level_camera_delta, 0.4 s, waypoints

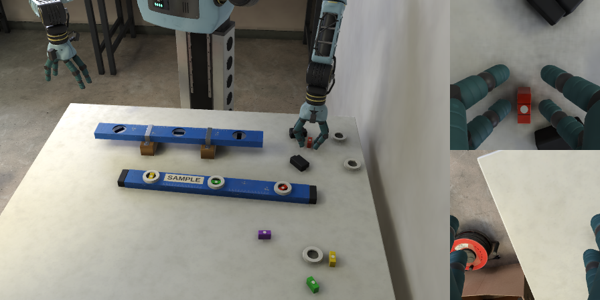R -512 771 1309, 0 100 0, 93 0 -36, 112, tips 19 -66 131, 19 66 131, -19 66 131, -19 -66 131. L 264 902 1141, -5 98 -20, -97 0 23, 26, tips 19 21 131, 19 -21 131, -19 -21 131, -19 21 131. Base. Camera 929, 0 63 77, 100 0 0

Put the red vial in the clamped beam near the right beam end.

L500500500500500500486t500493500i500509500m500509500r500492500 B500500500
